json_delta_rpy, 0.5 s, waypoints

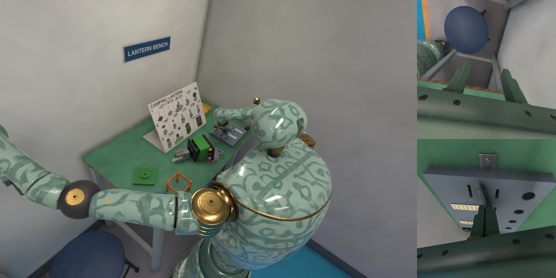R 524 -390 46, 4 -49 -87, 87 44 -21, 1. L 521 613 255, 0 0 -100, 97 25 0, 54. Base. Camera -75 497 923, 47 -57 -67, -63 -75 20

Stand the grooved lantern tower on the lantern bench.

{"right": {"position": {"x": -1.0, "y": -0.6, "z": -2.4}, "rotation": {"roll": 0.2, "pitch": -0.2, "yaw": 0.0}, "grip": 0.22}, "left": {"position": {"x": 0.0, "y": 0.1, "z": 0.0}}}
